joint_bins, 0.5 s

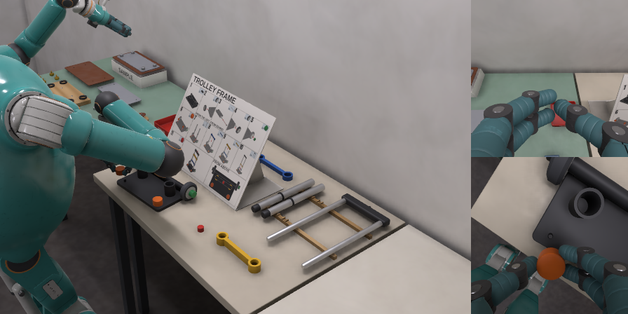R joints 60 26 -66 118 56 -100 146, 307 -1 833, 8 5 -100, 61 -79 1, 21, tips 0 -20 145, 12 18 147, -12 19 146. L joints 49 55 -2 119 51 -95 122, 542 298 1141, 77 -9 -63, -11 -99 1, 0, tips 0 13 144, 12 -1 145, -12 -1 145. Torso joints 485. Base. Camera -416 -1443 1823, 54 66 -52, 77 -64 -1

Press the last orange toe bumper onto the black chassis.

129 124 127 124 127 128 128 14 128 126 129 128 130 128 128 130 129 128 128 128 128 128 128 128 0 128 120 125 128 134 125 128 134 125 128 128 128 128
